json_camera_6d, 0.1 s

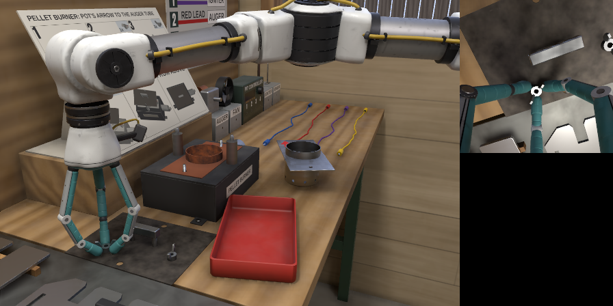R -198 148 658, 1 94 34, 27 33 -91, 15, tips 0 -14 199, 12 7 199, -10 6 198. Base. Camera 1236, 0 -94 -34
{"arm": {"position": [-0.198, 0.148, 0.658], "rotation": [0.964, -0.096, 0.249, 0.266, 0.327, -0.907], "gripper": 0.015, "thumb": [0.000, -0.014, 0.199], "index": [0.012, 0.007, 0.199], "middle": [-0.010, 0.006, 0.198]}, "base": [0.000, 0.000, 0.000]}

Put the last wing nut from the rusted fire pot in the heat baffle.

{"arm": {"position": [-0.198, 0.147, 0.658], "rotation": [0.964, -0.096, 0.249, 0.267, 0.327, -0.907], "gripper": 0.030, "thumb": [0.000, -0.023, 0.199], "index": [0.019, 0.011, 0.199], "middle": [-0.019, 0.011, 0.198]}, "base": [0.000, 0.000, 0.000]}
